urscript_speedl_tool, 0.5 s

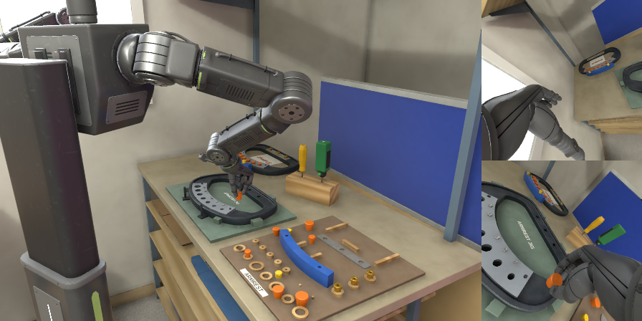R -15 495 1103, 1 100 -1, 62 0 79, 17, tips 12 22 104, 20 53 105, 5 51 106, -9 36 47, -18 36 42. L -522 120 1420, 0 100 0, -54 0 -84, 81, tips 13 10 103, 18 -89 104, 3 -90 105, -11 -90 102, -24 -88 86. Base. Camera 609, -1 33 94, 100 2 0

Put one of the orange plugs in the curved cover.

speedl(in_tool([0.214, 0.029, 0.022, -0.08, -0.25, -0.64]), a=5) # right
rq_move(249) # right
set_thumb([0.000, 0.000, 0.000]) # right
set_index([0.000, 0.000, 0.000]) # right
set_middle([0.000, 0.000, 0.000]) # right
set_ring([0.000, 0.000, 0.000]) # right
set_little([0.000, 0.000, 0.000]) # right
speedl(in_tool([-0.002, 0.000, 0.000, 0.00, 0.00, 0.00]), a=5) # left
rq_move(0) # left
set_thumb([0.000, 0.000, 0.000]) # left
set_index([0.000, 0.000, 0.000]) # left
set_middle([0.000, 0.000, 0.000]) # left
set_ring([0.000, 0.000, 0.000]) # left
set_little([0.000, 0.000, 0.000]) # left
set_base([0.000, 0.000, 0.000])
